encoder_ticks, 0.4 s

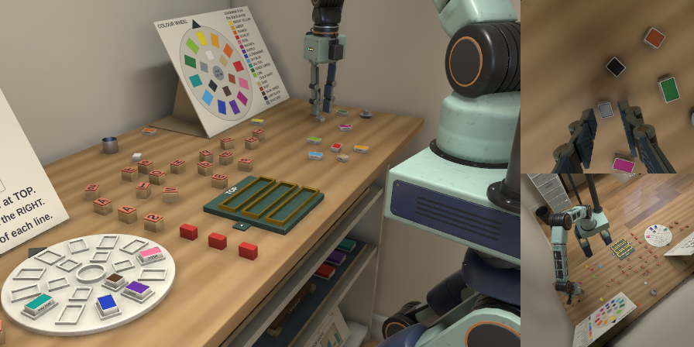R joints 30 46 1 80 -1 54 -18, 537 -290 44, 0 0 -100, -20 -98 0, 31. Torso joints 302. Base. Camera -229 817 435, 61 -69 -40, -75 -66 0
2394,2569,2058,2963,2042,2660,1842,31,302,0,0,2048

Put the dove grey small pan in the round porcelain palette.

2392,2586,2057,2969,2041,2634,1843,31,302,0,0,2048
